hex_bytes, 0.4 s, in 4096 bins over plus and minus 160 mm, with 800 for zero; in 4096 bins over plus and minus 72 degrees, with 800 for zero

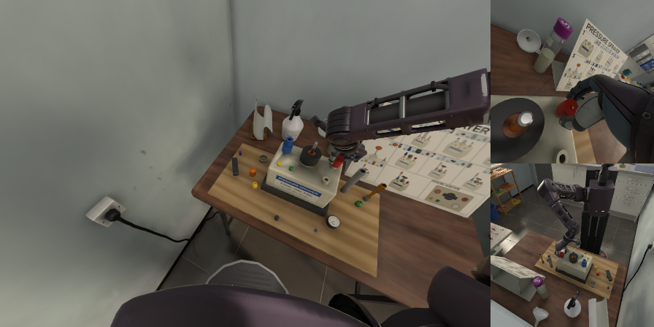R 289 415 324, 0 100 0, 92 0 40, 33, tips 13 16 104, 20 62 105, 6 61 106, -9 36 47, -18 35 43. Base. Camera 611, 0 80 60, 100 0 0

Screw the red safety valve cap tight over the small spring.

7FF7F08038097FB33E93180080080080080080080080C7FA8017E88488017F3836800800800
